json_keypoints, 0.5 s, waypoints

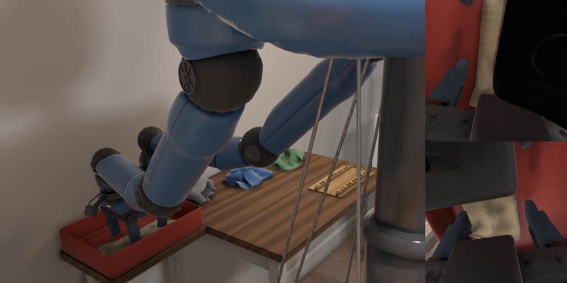R 622 -37 55, -1 12 -99, 100 2 0, 80. L 623 55 37, 0 -12 -99, -100 -2 0, 79. Base. Camera -393 705 702, 67 -66 -33, -71 -70 -5
{"right": {"points": [622.3, -51.8, 173.8, 571.8, -38.1, 54.9, 671.4, -36.1, 54.6]}, "left": {"points": [622.7, 69.3, 156.3, 573.6, 53.6, 37.1, 673.0, 55.8, 37.3]}, "base": [0.0, 0.0, 0.000]}

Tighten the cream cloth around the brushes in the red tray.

{"right": {"points": [625.6, -51.7, 149.2, 575.1, -38.0, 30.3, 674.7, -36.0, 29.9]}, "left": {"points": [623.5, 70.5, 150.2, 573.6, 54.0, 31.4, 673.0, 56.3, 30.9]}}
